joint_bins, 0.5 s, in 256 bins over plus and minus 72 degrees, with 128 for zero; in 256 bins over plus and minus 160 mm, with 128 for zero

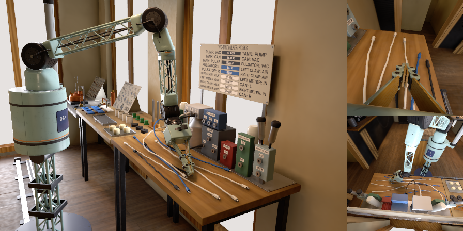R joints -1 69 106 62 -43 -6, 868 -182 49, 39 -59 -71, -84 -55 0, 0. Torso joints 335. Base. Camera 947 -1480 639, -12 96 -24, 99 13 2

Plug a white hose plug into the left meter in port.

129 131 128 125 127 131 43 128 128 128 128
